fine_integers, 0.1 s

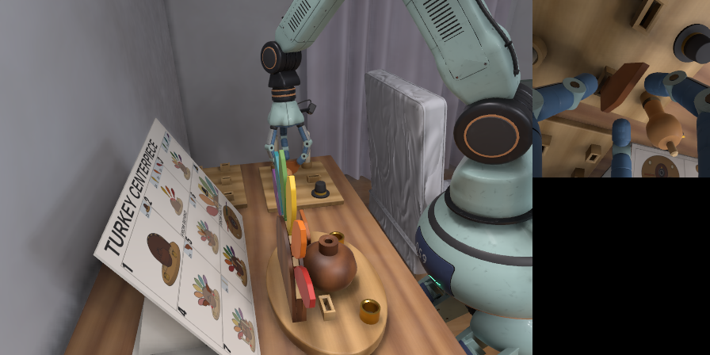R 301 -268 88, -1 15 -99, -1 99 15, 46, tips 0 -31 147, 27 15 147, -27 16 146. Base. Camera 427 559 481, -7 -88 -47, -99 11 -6
30054,-26828,8815,176,-31189,-2365,4615,0,-3125,14674,2697,1524,14698,-2677,1565,14648,0,0,0

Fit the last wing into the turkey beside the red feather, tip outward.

30192,-26976,7314,172,-31201,-2344,4597,0,-3126,14669,2692,1512,14704,-2662,1568,14653,-5,-4,0
